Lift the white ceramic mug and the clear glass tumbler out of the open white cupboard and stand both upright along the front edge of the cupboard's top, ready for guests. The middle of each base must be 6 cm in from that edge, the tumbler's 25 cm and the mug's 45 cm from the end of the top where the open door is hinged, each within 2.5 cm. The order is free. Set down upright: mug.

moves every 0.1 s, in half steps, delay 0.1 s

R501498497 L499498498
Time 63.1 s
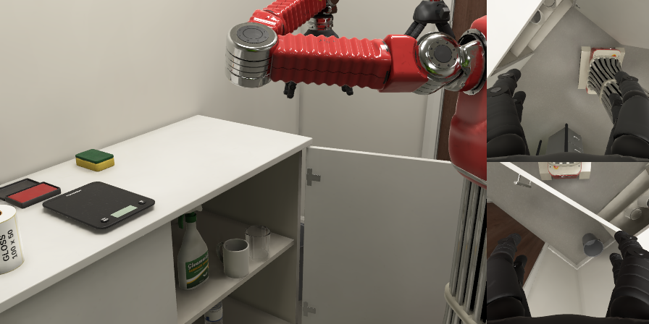C521 R627574641500600500401500486126t518426647i518574647m482574647r482426647e705526619 L542584580500600500599500514126t518574647i518426647m482426647r482574647e500550515

L503508505502498499500t500496500i500504500m500504500r500496500
L506522517504494500500t500493500i500507500m500507500r500492500
R500496500 L509540529507490501500t500490500i500510500m500510500r500490500
L510556542510488502500t500490500i500510500m500510500r500490500
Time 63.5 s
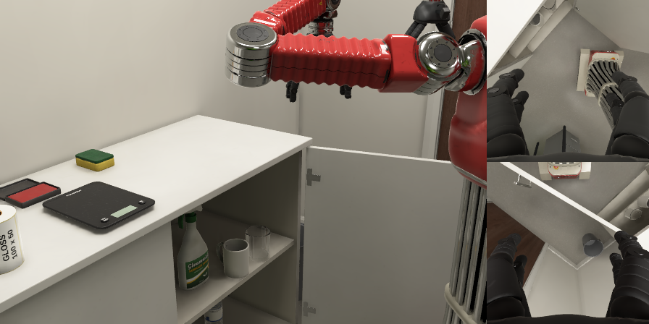C521 R627574641500600500401500486126t518426647i518574647m482574647r482426647e705526619 L543589584500600503598500519117t518566647i518434647m482434647r482566647e500550516

L512568550512486503500t500492500i500510500m500510500r500490500e500496529
L514576555513482505500t500494500i500504500m500504500r500496500e498498534
L514582555515482504500t500496500i500504500m500504500r500496500
L514584555515482504500t500501501i500508501m500508501r500493501
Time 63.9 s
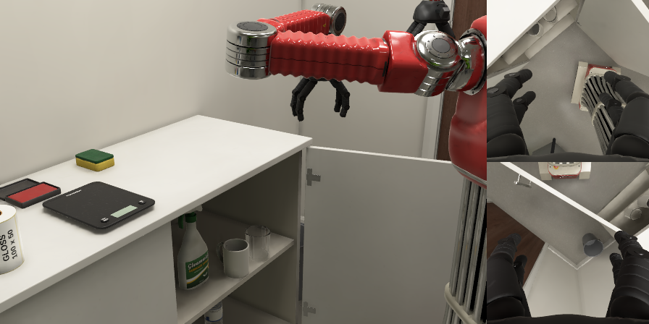C521 R627574641500600500401500486126t518426647i518574647m482574647r482426647e705526619 L546607596496599511595501531099t518557647i518442647m482442647r482558647e500548524

L512582554515482504500t500489501i500525500m500525500r500475500
Re500500500 L512586554516480506500t500501499i500500499m500500499r500500499e506510557
L512590550516480506500t500500499i500496499m500496499r500503499e510514564
Re500500500 L511590548516482506500t500504499i500488499m500488499r500512499e512516565
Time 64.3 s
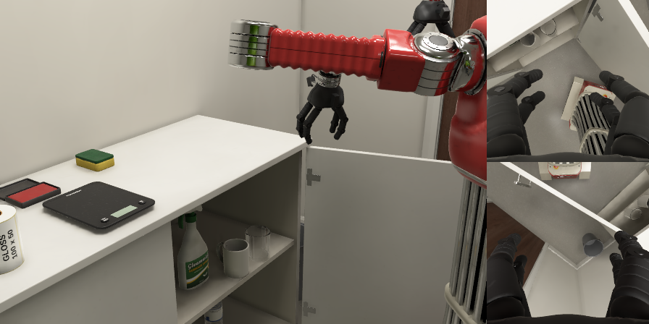C521 R627574641500600500401500486126t518426647i518574647m482574647r482426647e705526619 L548626608489598519590501544089t518555647i518450647m482450647r482550647e502549537

L507590545517482508500e516532563
L506592541517482508500e518540564
L504596538517480508500e521538565
L502594534515480509500r500501500
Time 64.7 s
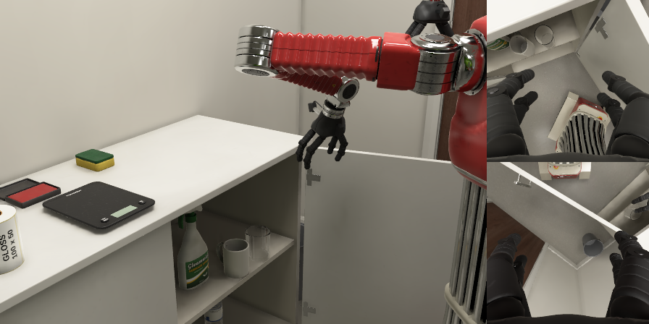C521 R627574641500600500401500486126t518426647i518574647m482574647r482426647e705526619 L549647618481594528583500556095t518556647i518445646m482445646r482555647e506556552

R501498497 L500598529513482509500
L496600524514482511500
L490600522516480510500
L485598520514478511500e539564546
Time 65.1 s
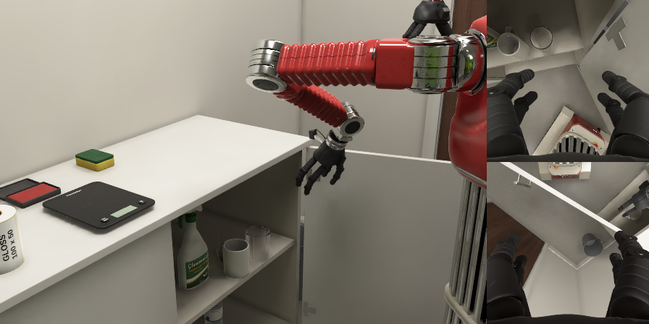C521 R627574641500600500401500486126t518426647i518574647m482574647r482426647e705526619 L548669624469589533574500568095t518556647i518445646m482445646r482555647e513568564

L477598517512476512500e544566544
L468594517513476514500e544568533
L459590517513476514500e546570527
L452588515510474513500e548570524
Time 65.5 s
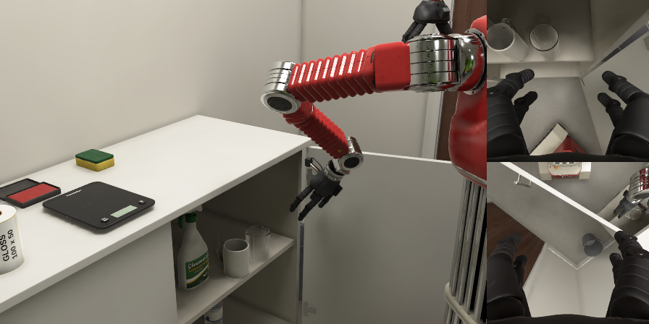C521 R627574641500600500401500486126t518426647i518574647m482574647r482426647e705526619 L541691628454583533560500580095t518556647i518445646m482445646r482555647e523583572

L445580514510472513500
L440576512508472514500
L443562511508476512500
L449550508507478510500e547548511
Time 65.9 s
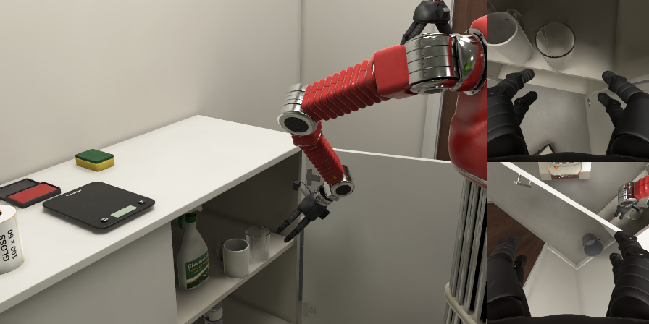C521 R627574641500600500401500486126t518426647i518574647m482574647r482426647e705526619 L528708631441576528542500591095t518556647i518445646m482445646r482555647e534597575

L456538505504482509500e543536513
L467524504503488507500
L478512501502492504500
hold
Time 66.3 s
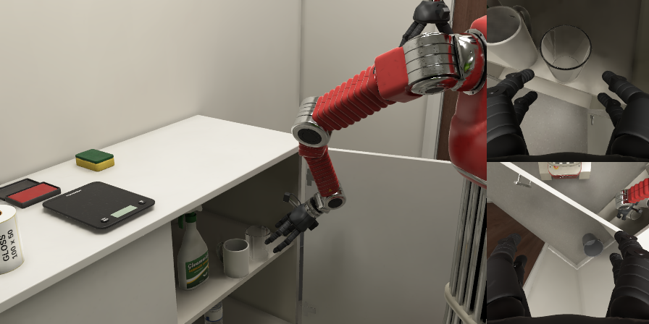C521 R627574641500600500401500486126t518426647i518574647m482574647r482426647e705526619 L521715632434572523532500595095t518556647i518445646m482445646r482555647e541604577

L500498500
hold
hold
L491500500
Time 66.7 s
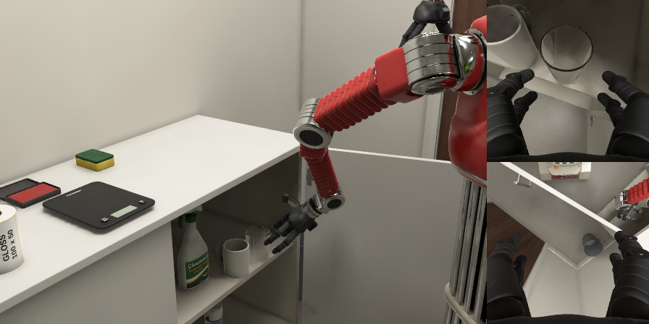C521 R627574641500600500401500486126t518426647i518574647m482574647r482426647e705526619 L521715632434572522532500595095t518556647i518445646m482445646r482555647e541604577

L478504504501498502500
L466506507
L463508510500498500500
L465510510
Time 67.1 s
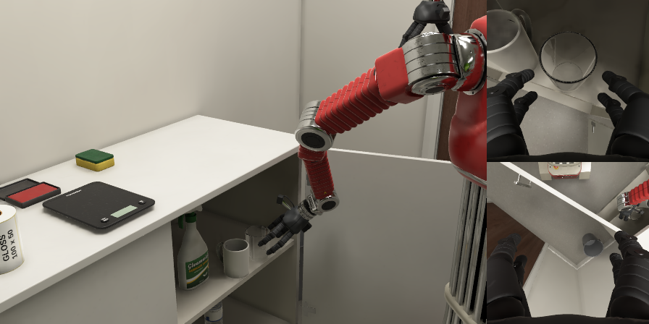C521 R627574641500600500401500486126t518426647i518574647m482574647r482426647e705526619 L514717634434572521531500595095t518556647i518445646m482445646r482555647e543606576

L468510508
L470508507
L477506508
L486502504
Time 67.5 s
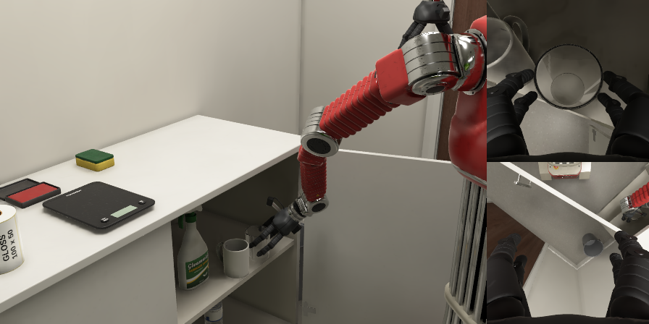C521 R627574641500600500401500486126t518426647i518574647m482574647r482426647e705526619 L508720636434572521531500595095t518556647i518445646m482445646r482555647e547610576

hold
hold
hold
hold
